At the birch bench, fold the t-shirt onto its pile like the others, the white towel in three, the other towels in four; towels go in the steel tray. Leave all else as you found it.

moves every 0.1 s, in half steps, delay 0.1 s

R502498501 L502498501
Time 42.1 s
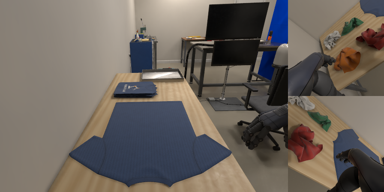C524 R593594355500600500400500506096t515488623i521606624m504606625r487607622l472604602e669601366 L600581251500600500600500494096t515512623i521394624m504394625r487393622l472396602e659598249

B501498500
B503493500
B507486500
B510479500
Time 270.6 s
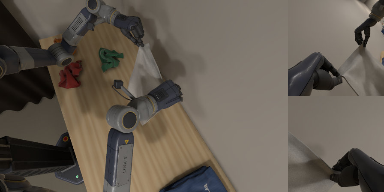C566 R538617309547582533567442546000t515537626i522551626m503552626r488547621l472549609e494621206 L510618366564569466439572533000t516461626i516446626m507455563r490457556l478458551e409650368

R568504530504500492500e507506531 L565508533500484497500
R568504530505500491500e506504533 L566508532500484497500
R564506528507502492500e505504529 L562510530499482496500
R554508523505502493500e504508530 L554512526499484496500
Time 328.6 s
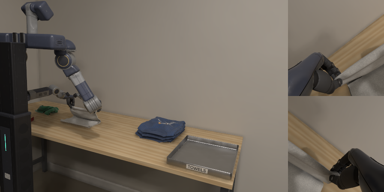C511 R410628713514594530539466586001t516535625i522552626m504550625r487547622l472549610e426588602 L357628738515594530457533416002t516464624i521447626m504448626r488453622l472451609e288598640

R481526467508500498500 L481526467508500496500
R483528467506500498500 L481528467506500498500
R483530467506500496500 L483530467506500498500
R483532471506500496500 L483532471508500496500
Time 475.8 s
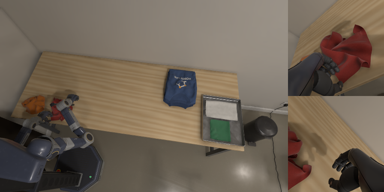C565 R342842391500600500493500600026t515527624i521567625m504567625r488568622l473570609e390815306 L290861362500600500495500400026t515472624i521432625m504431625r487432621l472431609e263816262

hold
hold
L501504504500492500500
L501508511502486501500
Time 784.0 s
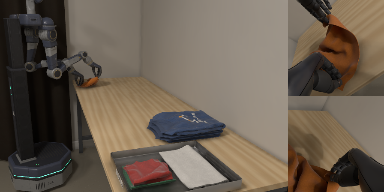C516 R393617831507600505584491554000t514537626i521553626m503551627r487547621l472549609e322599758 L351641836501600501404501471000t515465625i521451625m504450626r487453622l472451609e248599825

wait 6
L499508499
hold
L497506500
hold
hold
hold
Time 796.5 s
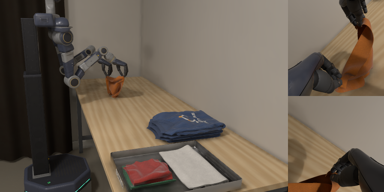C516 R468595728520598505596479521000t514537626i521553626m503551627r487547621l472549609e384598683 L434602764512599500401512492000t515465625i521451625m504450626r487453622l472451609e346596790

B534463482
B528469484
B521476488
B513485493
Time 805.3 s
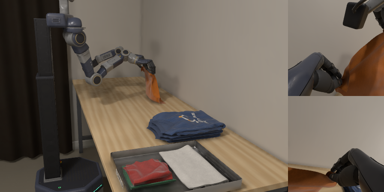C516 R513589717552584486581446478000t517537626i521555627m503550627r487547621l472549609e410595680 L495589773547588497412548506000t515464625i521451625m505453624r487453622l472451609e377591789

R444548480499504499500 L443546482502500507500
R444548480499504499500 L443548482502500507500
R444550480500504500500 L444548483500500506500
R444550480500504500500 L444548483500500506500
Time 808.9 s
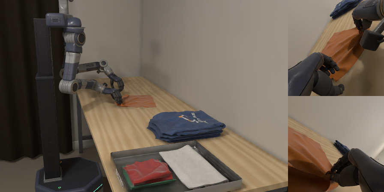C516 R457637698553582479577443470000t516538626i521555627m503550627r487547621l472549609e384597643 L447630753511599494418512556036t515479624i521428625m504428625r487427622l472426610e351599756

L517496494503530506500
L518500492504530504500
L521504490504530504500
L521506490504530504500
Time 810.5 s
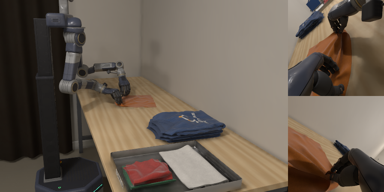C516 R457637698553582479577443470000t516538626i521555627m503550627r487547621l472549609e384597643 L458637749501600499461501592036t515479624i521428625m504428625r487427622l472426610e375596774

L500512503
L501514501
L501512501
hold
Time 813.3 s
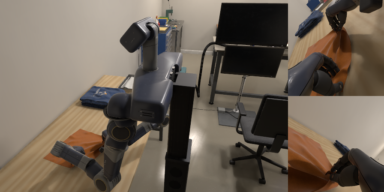C529 R436724506468582547453443568000t516538626i521555627m503550627r487547621l472549609e527684510 L406728464500600502481502402022t515472624i521434625m504435625r487437622l472434610e462684397

Li500504500m500504500r500505500l500506500
L502504498t500495500i500505500m500504500r500506500l500506500
Lt500495500i500505500m500504500r500506500l500506499
L500506498t500495500i500505500m500504500r500506500l500506499
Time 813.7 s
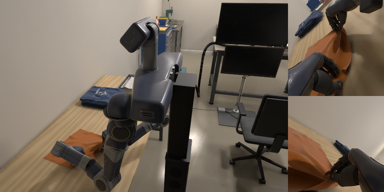C529 R436724506468582547453443568000t516538626i521555627m503550627r487547621l472549609e527684510 L406728464500600502481502402013t515467625i521439626m504439625r487444622l472442610e462684397

Lt500494500i500506500m500504501r500506500l500506500
Lt500494500i500506500m500504501r500506500l500505500
L501506496t500493499i500507499m500505500r500506500l500505500
Lt500492499i499508499m500501499l500504500
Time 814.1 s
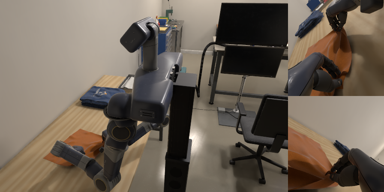C529 R436724506468582547453443568000t516538626i521555627m503550627r487547621l472549609e527684510 L406727464500600502481502402006t515463625i522443626m504442626r487450622l472449609e462683398

L501506496t500491499i499508499
L503504496t500496499m500499500
Lt500494498i500504498m500501500r501499499l500498500
Lt500489496i500507497m500503499r501500499l500499500
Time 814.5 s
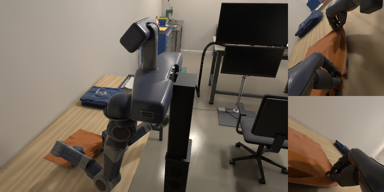C529 R436724506468582547453443568000t516538626i521555627m503550627r487547621l472549609e527684510 L406727464500600502481501402003t515462626i521447626m504442625r487451622l472451609e462684397

Lt501484495i499508497m500504499
L502506498t501483495i499508497
hold
Lm500501500
Lr500502499l500501500
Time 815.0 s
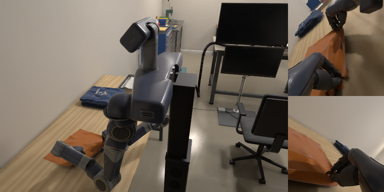C529 R436724506468582547453443568000t516538626i521555627m503550627r487547621l472549609e527684510 L406727464500600501481501402000t515461626i521448626m504446624r487451622l472451609e462684397

hold
Lt501483495
hold
L500504498r500502500
Li499509497m500501500
hold
L500506498
hold
Lm500502499
hold
L502504498
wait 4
L500506500
hold
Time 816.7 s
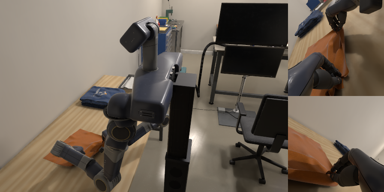C529 R436724506468582547453443568000t516538626i521555627m503550627r487547621l472549609e527684510 L406727464500600501481501402000t515461626i521447626m504446625r487451622l472451609e462683397

hold
R502496500498500500500 L503494496502498498500
R502494500 L503482494502496498500
R502492500498502498500 L503474494502494498500
R502490500498502498500 L505472495502494500500
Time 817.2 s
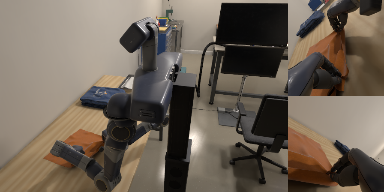C529 R436723506469583546453445569000t516538626i521555627m503550627r487547621l472549609e528684510 L406724463501600503484503401000t514460626i521447627m504447624r487452622l472451609e463684397

R502486498496500499500 L508470491504492501500
R504486499496500499500 L508468489508488499500
R506484499498500498500 L508466487510482500500
R506482499498500498500 L511466484508480499500
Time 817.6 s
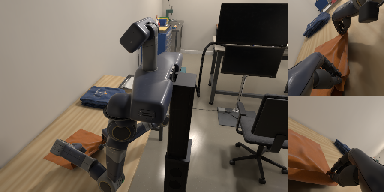C529 R436720506470585544452447570000t516538626i521555627m503550627r487547621l472549609e528684511 L408717461500600508493508401000t514460626i521446627m504447624r487452622l472451609e468685397

R506482499496500497500 L513468484508482499500
R506482499 L513468484510480500500
R506482499498500498500 L513466484510480500500t502485495
R506484499496500497500 L511468484508482499500
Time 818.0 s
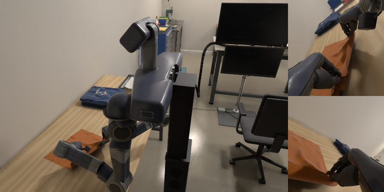C529 R437716506472586542452449571000t516538626i521555627m503550627r487547621l472549609e529683511 L410710458499599516508516402000t514459625i521446627m504447624r487453622l472451609e477686397

R506490501498500500500 L506480489504490501500
hold
L500500498500500500500
hold
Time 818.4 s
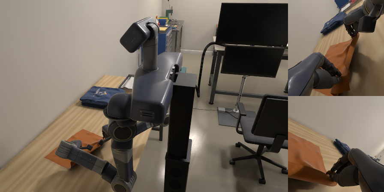C529 R438715506472587541451450572000t516538626i521555627m503550627r487547621l472549609e529683511 L411708457498598518513518402000t514459625i521445627m504448624r487453622l472451609e480686397

hold
hold
hold
hold
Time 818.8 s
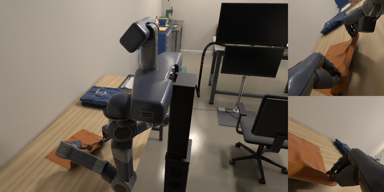C529 R438715506472587541452450572000t516538626i521555627m503550627r487547621l472549609e529683511 L411708457498598518513518402000t514459625i521445627m504448624r487453622l472451609e480686397

hold
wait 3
R507506495 L509510495500496500500
R512512490500502500500 L515522492502492500500
R516514489 L520526491502490500500
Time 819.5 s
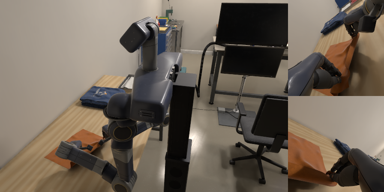C529 R438716505472587541452450572000t516538626i521555627m503550627r487547621l472549609e529683511 L412710456498598518515518403000t514459625i521446627m504448624r487453622l472451609e484686398

R514512488502502500500 L520526491500490502500
R514514490502504500500 L517526493500492502500
R512514490500504500500 L517526493500492500500
R513514492500504500500 L517526493500494500500
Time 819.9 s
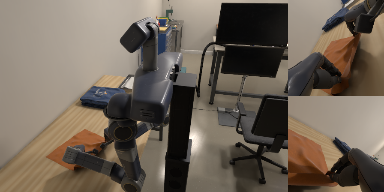C529 R441719503473586543454450573000t516538626i521555627m503550627r487547621l472549609e528684511 L416715455496598518522519404000t514458625i521446627m504448624r487453622l472451609e493686399

R513514492500504500500 L515524492500494500500
R512514492500504500500 L516524490498494500500
R512514492500504500500 L514524490498494500500
R511514494500504500500 L513524492498496500500
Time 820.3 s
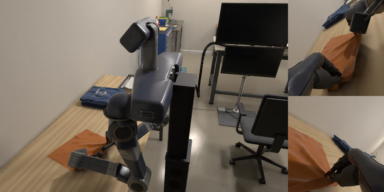C529 R444722501474586544456449574000t516538626i521555627m503550627r487547621l472549609e527684511 L419721453496598517527518405000t514458625i521446627m504448624r487453622l472451609e499685400

R511514494 L513520492498496500500
R509508495500502500500 L511512496
L504504499
R502500500
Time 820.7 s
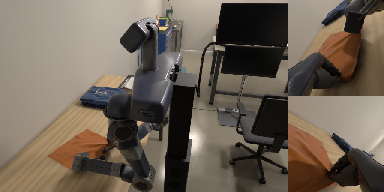C529 R445724500475586544458449575000t516538626i521555627m503550627r487547621l472549609e526684511 L421725452495599516529517406000t514458625i521446627m504448624r487453622l472451609e501684400

hold
hold
hold
R506498501498500500500 L503498494500498502500
R512498502t500513496i500493498m501497498r500503501l500503500 L506496491502498502500t502490496i500508497m500498500r500498500l499498500
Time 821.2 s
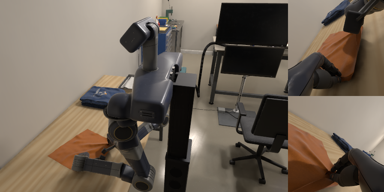C529 R446724500475587544458450576000t516538626i521555627m503550627r487547621l472549609e527684511 L421725451495599516529517406000t514458625i521446627m504448624r487453622l472451609e502684400

R513498504t499502498i500503499m500507499r500507500l499510501 L506496491t501502499i500498499m500492501r500493500l499491501
R513496504498500500500t499491499i500511500m500512500r499516500l499517501 L504496490500498500500t501513499i500492498m500487501r499483500l498483501
R512494504t498488499i500512499m500515499r500517500l500517500 L504496490t501515499i500486499m500487501r500486500l500483500
R512496504498500498500t499487499i500511499m500513499r501512500 L506496491500498500500t500513500r501491499
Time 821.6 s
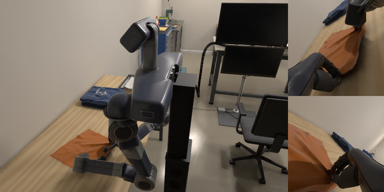C529 R448724501476587542457451576015t515532625i521563626m504561626r486561622l471564610e529683512 L421724449494598517531518406014t515467624i521441626m504436625r487439622l471436610e504683401

R512496504t500494500i500504499m500507499r501507500 L506496491r501493500l501494499
R512496504498500500500t500498500l501502499 L503496492500498500500r500495500l501497499
R512496502498500500500 L503496492
R512496502498500500500 L506496491500498500500
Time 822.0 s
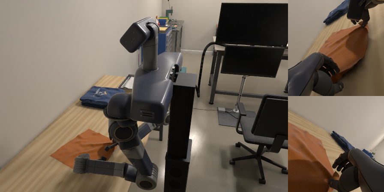C529 R451723502477588541457453577027t515526624i521567625m504568625r487568622l473569609e531682513 L422723448494598517532518407027t515474624i521432625m504432625r488433622l472430609e505683401

R508496501
hold
hold
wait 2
R504484503494496497500e508496512 L501484496498492500500
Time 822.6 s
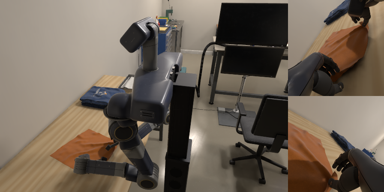C529 R451723502477588541457453577027t515526624i521567625m504568625r487568622l473570609e532682514 L422723447494598517532518407027t515474624i521432625m504432625r487432622l473430609e506683401

R505466507489492492500e519490517 L499468492496486499500
R504458511487490492500 L495460493494484499500
R500458514487488492500 L493458495494484497500
R491458515488484490500 L488456498494480497500
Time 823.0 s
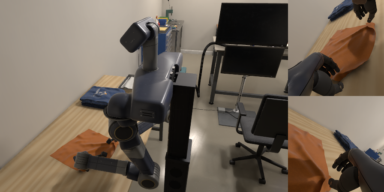C529 R452715504480593531448463577027t515526624i521567625m504568625r487568622l473570609e537680517 L421715445494599512543514411027t515474624i521432625m504432625r487432622l473430609e507683401

R485458516488480490500 L482454501494476497500
R483458517487480492500 L479452503494474497500
R481460517487482492500 L481456503496476497500
R488474510493488495500 L489472502498486500500
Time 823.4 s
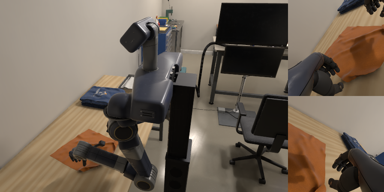C529 R448706508484597519435475572027t515526624i521567625m504568625r487568622l473570609e541678517 L417706446495600508559509420027t515474624i521432625m504432625r487432622l473430609e502684400

hold
R502498500
hold
hold
hold
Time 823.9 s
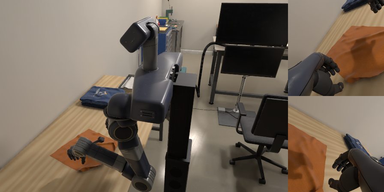C529 R447705508484597518434476571027t515526624i521567625m504568625r487568622l473570609e541678517 L417704446494600507561509421027t515474624i521432625m504432625r487432622l473430609e501684400

hold
L500502498
hold
L502500500
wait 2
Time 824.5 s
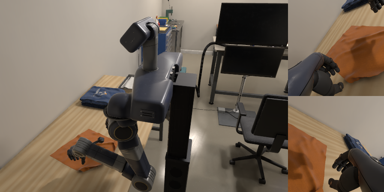C529 R447705508484597518434476571027t515526624i521567625m504568625r487568622l473570609e541678517 L416705446494600507561509421027t515474624i521432625m504432625r487432622l473430609e501684400

R488508510497494495500t500492500i500508500m500508500r500508500l500508500 L482508511498492498500t500508500i500492500m500492500r500492500l500492500
R476516520493488493500 L460516522496484497500
R471518526491486492500 L451518528496480497500l500494500
R471520526491486492500 L453518529498480498500
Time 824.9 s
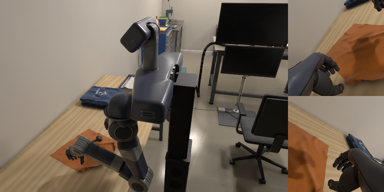C529 R444707511487598514429481568040t515520625i521574625m504575625r487575622l473577609e541678515 L411707449495600505567507426040t515480624i521426626m504426625r487425622l473423609e493686398

R471520526491488490500 L455518527498480498500
R472518524491486490500 L457518527498480500500
R474516522493486493500 L457518525498480500500
R478518521493488495500 L462520522498480500500
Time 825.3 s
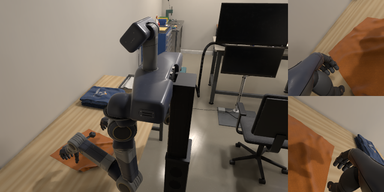C529 R437712516493600506421491561042t515518624i521575625m504576625r487576622l473578609e537681510 L400712455497600502577504437043t515482624i521424626m504424625r487424622l473422609e481686397

R481524515495492495500 L470524519500486500500
R486526512497494495500 L479526515500492498500
R491528507496496497500 L486526510500494498500
R495530505498496498500 L491528507498496500500
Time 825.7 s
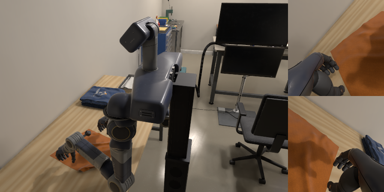C529 R433717519497600502417497556042t515518624i521575625m504576625r487576622l473578609e534682508 L394717459498600501583502444043t515482624i521424626m504424625r487424622l473422609e475686397

R495530503 L493530505498496500500
R495526503498498498500 L493528503
R498516502 L496518501
hold
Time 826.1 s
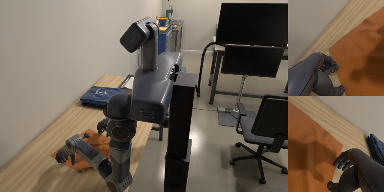C529 R432724520499600500416499554042t515518624i521575625m504576625r487576622l473578609e533683507 L392724460499600500584501446043t515482624i521424626m504424625r487424622l473422609e474686397

hold
hold
hold
hold
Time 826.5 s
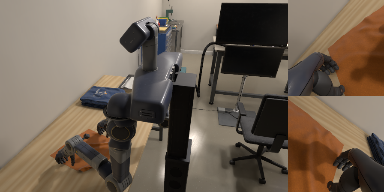C529 R432724520499600500416499554042t515518624i521575625m504576625r487576622l473578609e533683507 L392724460499600500584501446043t515482624i521424626m504424625r487424622l473422609e474686397

L502498500
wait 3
R502506498 L500504498
R502512498 L500510498500498500500
R502514500 L502514498
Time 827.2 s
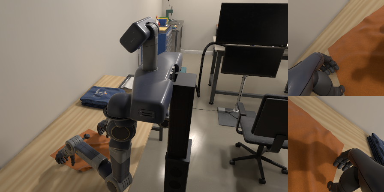C529 R432725520499600500416499554042t515518624i521575625m504576625r487576622l473578609e533683507 L392725460499600500585501447043t515482624i521424626m504424625r487424622l473422609e474686397

R500512500502498502500 L502514500502500500500
hold
R502502498500500500500
L502500498
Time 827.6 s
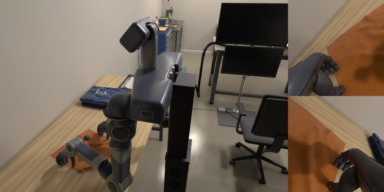C529 R432727520499600501416498554042t515518624i521575625m504576625r487576622l473578609e534682507 L392727460499600501585502447043t515482624i521424626m504424625r487424622l473422609e475686397

hold
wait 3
R502502498 L502502498
L502504498
R502502500 L500506500
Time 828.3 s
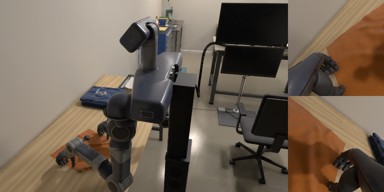C529 R432727520499600501416499554042t515518624i521575625m504576625r487576622l473578609e534682507 L392727460499600501585502447043t515482624i521424626m504424625r487424622l473422609e475686397

R500502500 L500504500
L502506498
R502504500 Lt500499500
hold
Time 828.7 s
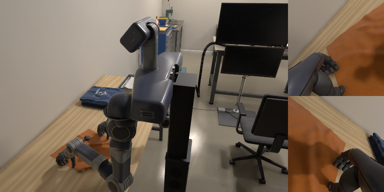C529 R432728520499600501416498554043t515518624i521575625m504576625r487576622l473578609e534682507 L392728460499600501585502447043t515482624i521424626m504424625r487424622l473422609e475686397

Rt500501500
hold
Lt501499500
hold
Lt501498500
Rt500505500i500495500m500495500r500495500l500494500 Lt500495500i500505500m500505500r500505500l500506500
hold
Ri500495500r500495500l500494500 Li500505500r500505500l500506500
R500504500t500505500i500495500m500495500r500495500l500495500 Lt500495500i500506500m500505500r500505500l500505500
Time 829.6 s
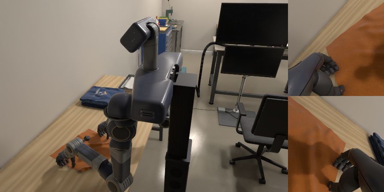C529 R432728520499600501416499554036t515520624i521571625m504572625r487572622l473572609e534682507 L392728460499600501585502447037t515480624i521428626m504429625r487429622l473427609e475686397

Rt500505500i500495500m500495500r500495500l500495500 Li500506500r500505500l500505500
Ri500495500m500495500r500495500l500495500 Lt500495500i500506500m500505500r500505500l500505500
Rt501506500i500495500m500495500r500495500l500495500 Lt500495500i500506500m500505500r500505500l500505500
R502504500t501506500i500495500m500495500r500495500l500495500 Lt500495500i500506500m500505500r500505500l500505500
